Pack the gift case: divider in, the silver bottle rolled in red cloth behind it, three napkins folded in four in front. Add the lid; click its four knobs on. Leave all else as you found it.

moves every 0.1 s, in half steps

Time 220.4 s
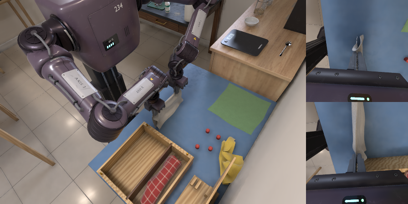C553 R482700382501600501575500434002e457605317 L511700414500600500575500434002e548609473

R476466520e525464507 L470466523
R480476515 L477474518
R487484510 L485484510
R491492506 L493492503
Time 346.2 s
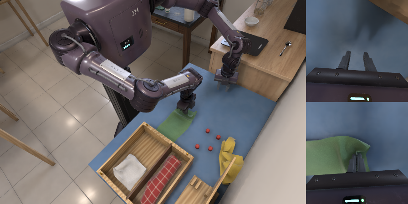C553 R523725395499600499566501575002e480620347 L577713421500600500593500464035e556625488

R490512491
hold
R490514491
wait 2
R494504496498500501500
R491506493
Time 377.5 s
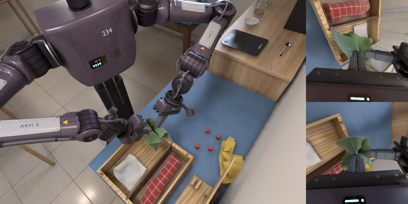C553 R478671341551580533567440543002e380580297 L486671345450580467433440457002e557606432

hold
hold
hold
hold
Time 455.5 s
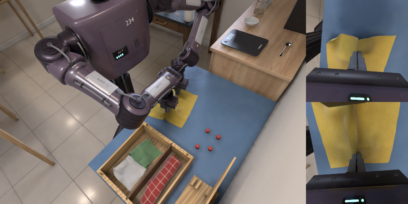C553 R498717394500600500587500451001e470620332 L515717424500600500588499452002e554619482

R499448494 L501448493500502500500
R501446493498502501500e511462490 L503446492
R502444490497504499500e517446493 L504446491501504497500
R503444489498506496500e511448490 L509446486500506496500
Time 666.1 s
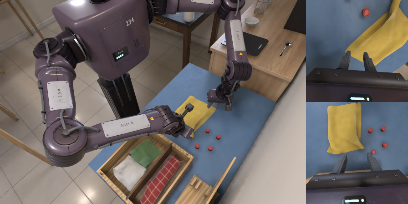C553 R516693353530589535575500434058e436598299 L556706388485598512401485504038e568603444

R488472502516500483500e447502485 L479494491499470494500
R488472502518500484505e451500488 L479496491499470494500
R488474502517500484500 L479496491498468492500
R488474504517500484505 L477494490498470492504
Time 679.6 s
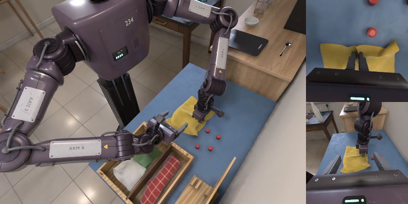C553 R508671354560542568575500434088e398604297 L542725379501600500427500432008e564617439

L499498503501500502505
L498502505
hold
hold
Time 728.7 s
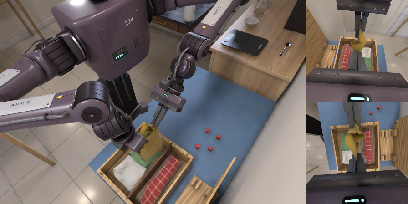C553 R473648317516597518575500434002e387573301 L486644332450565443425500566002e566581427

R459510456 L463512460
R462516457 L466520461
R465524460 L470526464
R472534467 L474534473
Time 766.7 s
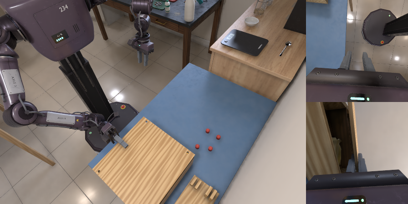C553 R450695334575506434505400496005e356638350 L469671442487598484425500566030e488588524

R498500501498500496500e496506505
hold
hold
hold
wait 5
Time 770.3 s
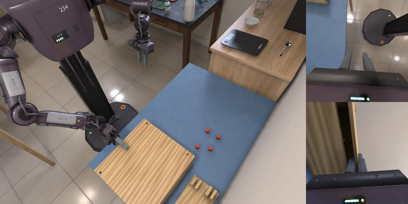C553 R450700334575505434504400496005e350645356 L469671442487598484425500566030e488588524

hold
hold
hold
R496498500500500500510
R496498500500500500507
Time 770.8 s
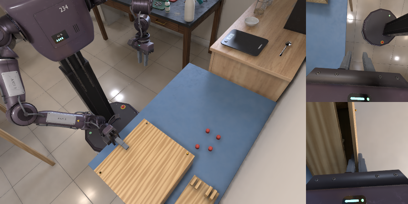C553 R450699334575506434505400496005e350645355 L469671442487598484425500566030e488588524

hold
hold
hold
R498498501
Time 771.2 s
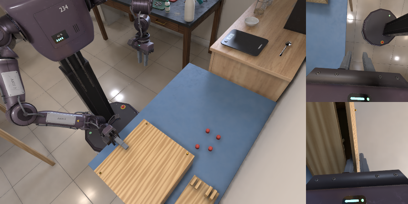C553 R450700334575506434504400496013e350645355 L469671442487598484425500566030e488588524

hold
R496498502
R495498503
R494498505
R492498506
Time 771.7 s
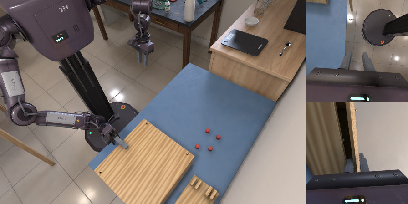C553 R450699335575506434504400496013e350645355 L469671442487598484425500566030e488588524

R490498507
R490498507e489506506
R491498505e486508507
R491498505e488506506
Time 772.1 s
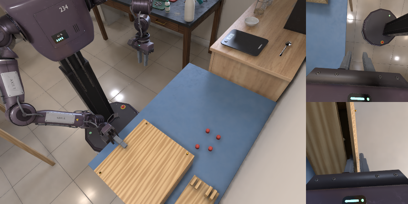C553 R449699336575506434504400496013e348646356 L469671442487598484425500566030e488588524

R490498507e489506506
R490498507e489506506
R491498505e489506506
R491498505e488506508
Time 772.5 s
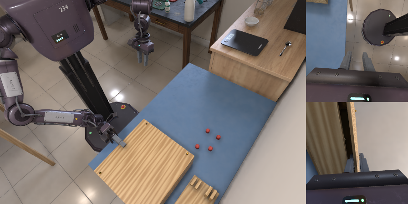C553 R447699337575506434504400496013e345647358 L469671442487598484425500566030e488588524

R490498507e488506508
R490496507e489504506
R492498506e489504506
R491498505e492504506
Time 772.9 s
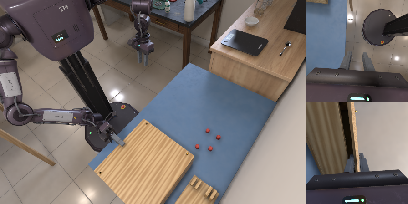C553 R446699338575506434504400496013e342649359 L469671442487598484425500566030e488588524

R491500505
R491500505
R494502505
R494502505e491508509
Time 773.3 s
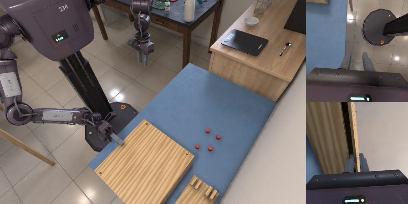C553 R445700339575506434504400496013e341649360 L469671442487598484425500566030e488587524

R492500506e488510511
R491500505e490506507
R491500505
R492500506
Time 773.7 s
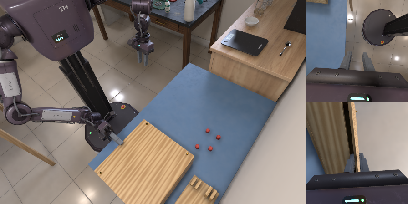C553 R443700340575506434504400496013e339650362 L469671442487598484425500566030e488588524

R492498506
R492498506e492504506
hold
hold
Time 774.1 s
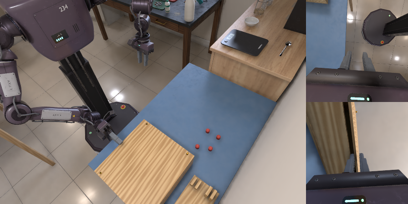C553 R443700341575506434504400496013e338651363 L469671442487598484425500566030e488588524

hold
hold
R495498503
R491498505
R490498507
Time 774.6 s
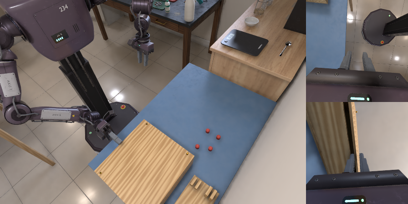C553 R442700341575506434504400496013e337651363 L469671442486598484425500566030e488588524

R490498507e490504507
R492498506e488506511
R491498505e490506507
R491498505499500498500e494502505
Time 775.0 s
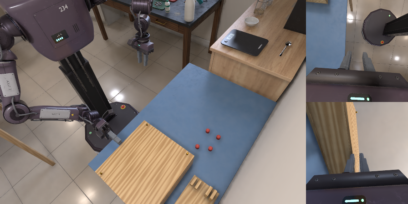C553 R440700343575506434504400496012e335652364 L469671442487598484425500566030e488588524

R491498505e495502503
R493498504e495502503
R492498506e492502506
R492498506e489502510
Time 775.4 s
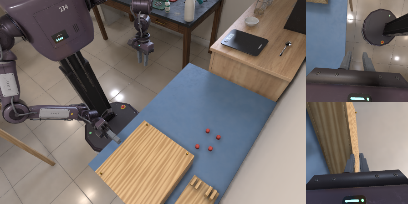C553 R439700344575505434504400496012e333652365 L469671442487598484425500566030e488588524

R491498505e488504508
R491498505
R494498505
R494498505
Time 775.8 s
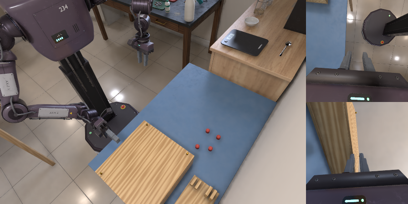C553 R438700345575505434504400496012e332653367 L469671442487598484425500566030e488588524

R492498506
R492498506
R492498506e490502507
R491498505e487502509
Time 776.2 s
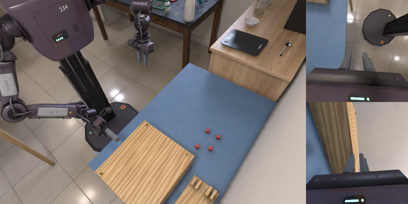C553 R437700346575505434504400496012e330653367 L469671442487598484425500566030e488588524

R493496504e488502508
R495498503
R495498503
hold
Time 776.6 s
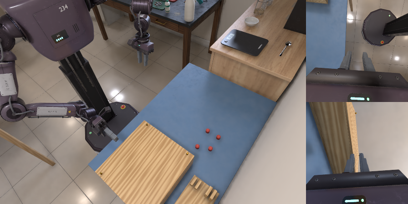C553 R436699347575505434504400496012e328654369 L469671442487598484425500566030e488588524

hold
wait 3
R497490499502500504505
R496476500506500508516
R493458499512500514500
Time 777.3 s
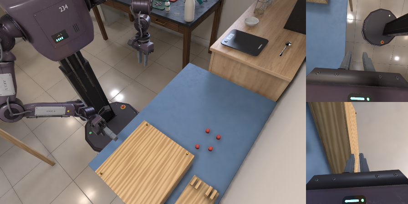C553 R436698347575508434506400495012e327652367 L469671442487598484425500566030e488588524

R491442500516500519526
R491434500519500519500
R492438497519500519500
R495462498511500512500e498464461
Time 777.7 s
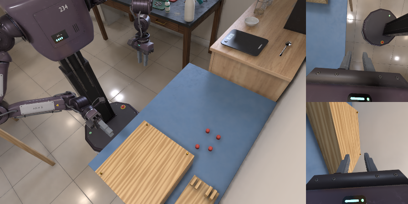C553 R434684346572529437522404481038e319643359 L469671442487598484425500566030e488588524

Re522470459
R500498500500500500500e529476465
Re529478469
Re530476471
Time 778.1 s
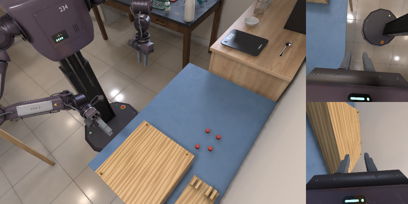C553 R434682346571531437524405479038e324638351 L469671442487598484425500566030e488588524

R496498502e533476472
Re533476472
R498490496505500504500e524468472
R498468488512500514500e492448468
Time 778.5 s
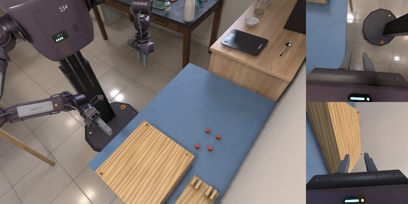C553 R434681346571533438525406478038e331631345 L469671442487598484425500566030e488588524

R497454486516500519500e466436470
R496456488515500517500
R497462490514500513500
R498466492512500514500
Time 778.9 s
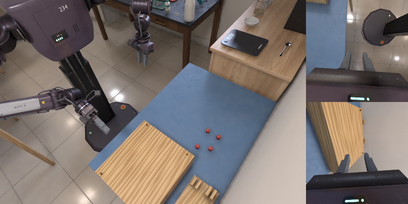C553 R434672343566549442536413468038e323619340 L469671442487598484425500566030e488588524

R499470494511498512500e463468499
R497476495510498511500e472482503
R496480497510498511500
R496480497510498511500
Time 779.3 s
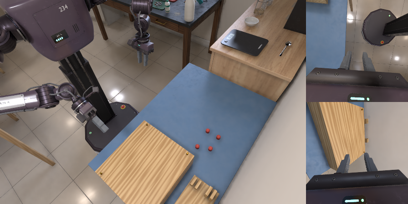C553 R434667341562557446543418462038e317616341 L469671442487598484425500566030e488588524

R495480494508500512500
R495482494509500513500
R493484495512500514500e546526497
R493484495515500515500e555514489
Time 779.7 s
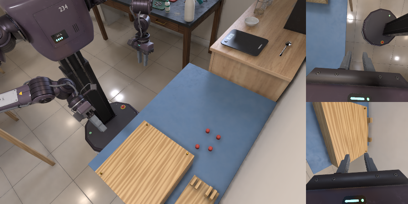C553 R434662340557565450549424457038e322621341 L469671442487598484425500566030e488587524

R493486495515500517500e562502486
R492490497517500520500e563472474
R490490498519500524500e558428463
R488490499520500526500e546398463
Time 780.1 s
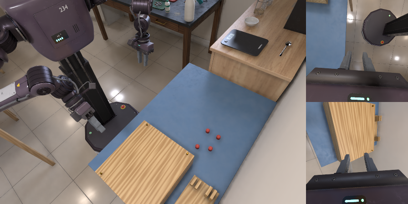C553 R432659338546580461560440447038e334614336 L469671442487598484425500566030e488588524

R486488498520500526500e535400473
R486488498522500525500e533416485
R486492503522500525500e531428491
R485500506522500525500e533440494
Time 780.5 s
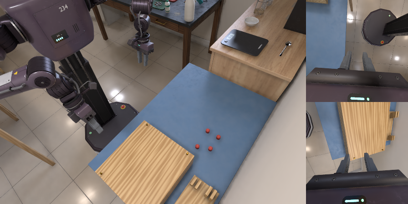C553 R429657338529592475569461439038e341594331 L469671442487598484425500566030e488588524

R482508509521500523500e531452500 Le502500495
R481514512521500523500e530460502
R481518515521500523500e533470503
R481520516518500522500e536478504
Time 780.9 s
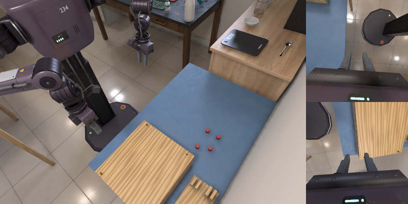C553 R426660340512599490574485435038e347585332 L469671442487598484425500566030e488588524

R482518514517500520500e533484503
R488512511512500514500e527486504
R492506506506500508500e517494502
R493502504e507500501
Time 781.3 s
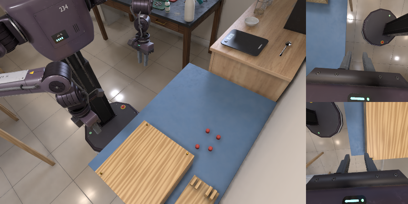C553 R424663343500600499575499434038e352582332 L469671442487598484425500566030e488588524

Re503496501
hold
hold
B501500500
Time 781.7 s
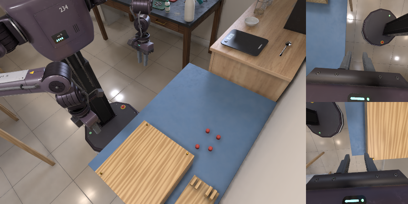C553 R423663343500600500575500434038e352581332 L469671442487598484425500566030e488588524

B506502501
B513505503
B521508504
B528511505
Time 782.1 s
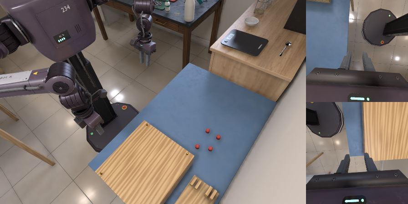C553 R427663341501600500576499434038e358581330 L472670441487598484424501565030e493588522

B534513506
B539515507
B543517508
B546518508
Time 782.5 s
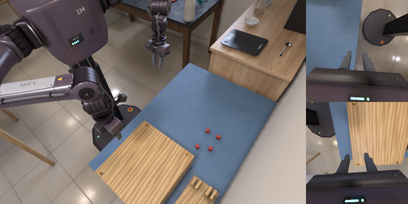C553 R448663334500600500577500436038e377581322 L491671434487598484423500564030e508588517

R498498501 B547518509
B548518509
B547518509
B546518508
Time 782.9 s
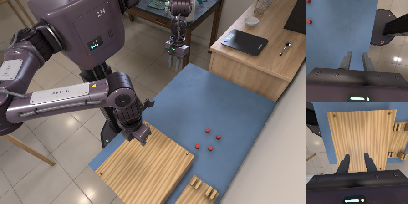C553 R473663326500600500579500438038e402581312 L513671428487598483421500561030e527588511

B543517508
B538515507
B533513506
B527510505
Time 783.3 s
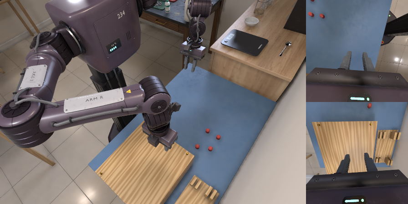C553 R491663321500600500580500440038e422581305 L529671423488598483420500560030e542588507

B520507504
B512505503
B505502501
hold
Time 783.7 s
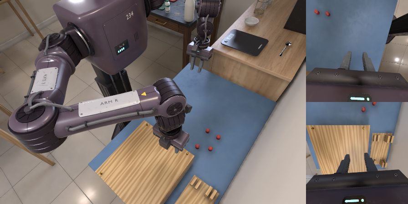C553 R500663319500600500581500441038e429581302 L537671421488598483419500559030e548588506

hold
hold
hold
hold
